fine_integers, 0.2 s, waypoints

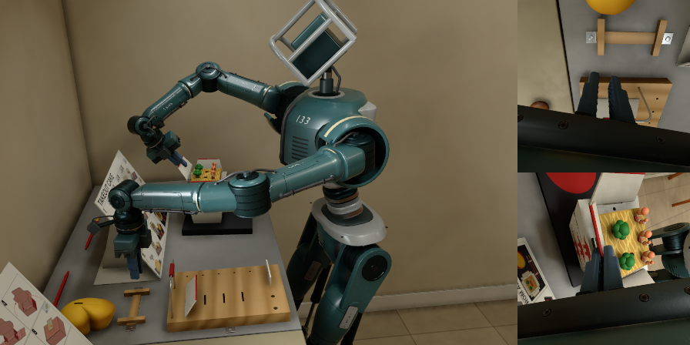R 405 -340 221, -62 -14 -77, -78 23 58, 3. L 600 166 151, 0 -1 -100, -38 -93 1, 14. Base. Camera 590 1243 836, -26 -89 -38, -96 29 -2
40453,-33986,22106,15981,-19239,-4105,291,59992,16612,15116,30726,-6060,-10,1414,0,0,0

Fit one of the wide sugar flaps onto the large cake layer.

40389,-33960,21880,15993,-19233,-4093,592,59956,16598,15107,30725,-6062,-10,1414,-6,-4,2
